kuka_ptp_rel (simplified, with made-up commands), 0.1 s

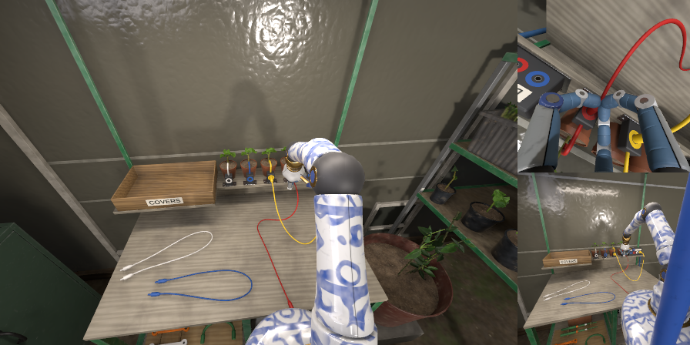R joints 9 40 6 81 -15 36 -89, 696 -81 197, 40 -13 -91, -3 99 -15, 0, tips 0 -13 133, 5 1 134, -4 3 133. Torso joints 578. Base. Camera 21 142 795, 78 -8 -62, -10 -99 0

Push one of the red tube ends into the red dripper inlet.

PTP_REL {A1 0.29, A2 -0.67, A3 0.04, A4 1.15, A5 0.03, A6 -0.53, A7 -0.12}
GRIP(4.5)
SET_thumb({thumb_x 0.0, thumb_y -3.1, thumb_z 3.1})
SET_index({index_x 3.0, index_y 2.0, index_z 4.0})
SET_middle({middle_x -3.0, middle_y 1.0, middle_z 4.0})
